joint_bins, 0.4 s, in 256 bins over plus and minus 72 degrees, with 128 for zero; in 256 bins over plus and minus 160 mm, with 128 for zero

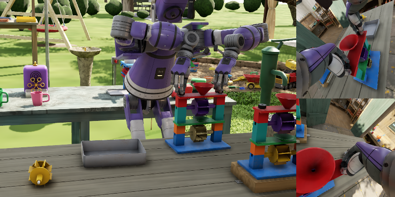R joints 139 25 -104 108 74 -100 124, 524 -88 252, 1 1 -100, 71 -71 0, 21, tips 15 26 124, 24 63 125, 7 62 126, -10 40 66. L joints 137 49 -104 111 90 -49 18, 524 92 252, 0 -1 -100, -70 72 0, 23, tips 16 -24 124, 24 -62 126, 7 -64 125, -10 -40 66. Torso joints 383. Base. Camera 2098 -792 665, -91 32 -25, 32 95 4

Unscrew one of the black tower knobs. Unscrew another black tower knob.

128 135 128 136 121 138 111 13 128 133 127 128 124 127 127 125 127 128 128 125 131 127 126 135 108 122 165 14 128 119 127 128 130 127 128 133 126 128 128 126 128 128 128 128
